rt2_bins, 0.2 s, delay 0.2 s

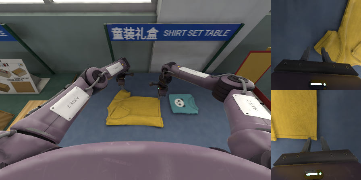R 529 -199 43, -6 0 -100, 100 0 -6, 32. L 628 112 42, -6 0 -100, -100 1 6, 38. Base. Head 0 54. Camera 130 -1 696, 58 0 -82, 0 -100 0

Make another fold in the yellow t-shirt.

0 127 128 125 128 128 128 181 127 129 125 128 128 128 167 128 128 128 128 128
